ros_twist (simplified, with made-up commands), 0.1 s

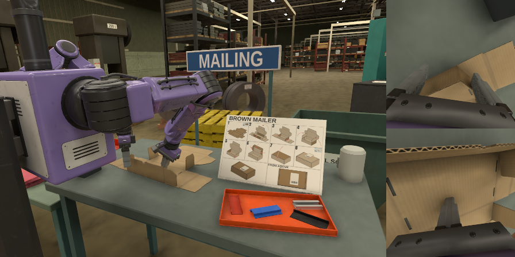R 496 27 15, 0 41 -91, -5 91 41, 0. L 399 157 61, -1 1 -100, 64 77 0, 94. Base. Camera -247 -693 476, 78 57 -27, 58 -81 -4

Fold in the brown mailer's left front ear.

right_twist: {linear: {x: 0.000, y: 0.000, z: 0.000}, angular: {x: 0.00, y: 0.00, z: 0.00}}
right_gripper: {position: 0.001}
left_twist: {linear: {x: -0.006, y: -0.087, z: 0.000}, angular: {x: 0.01, y: -0.01, z: -0.12}}
left_gripper: {position: 0.054}
cmd_vel: {linear: {x: 0.000, y: 0.000}, angular: {z: 0.00}}
